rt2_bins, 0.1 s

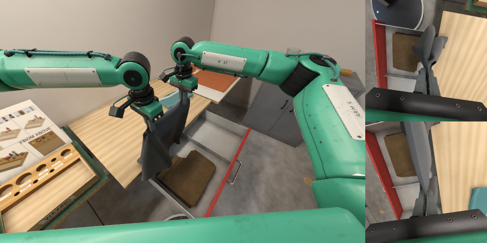R 595 -36 462, 0 0 -100, 66 75 0, 4. L 444 93 462, 1 0 -100, 67 74 0, 4. Base. Camera 137 -4 797, 70 -4 -71, -6 -100 0

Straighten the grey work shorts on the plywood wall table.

0 128 128 135 128 128 128 246 128 128 135 128 128 128 245 128 128 128
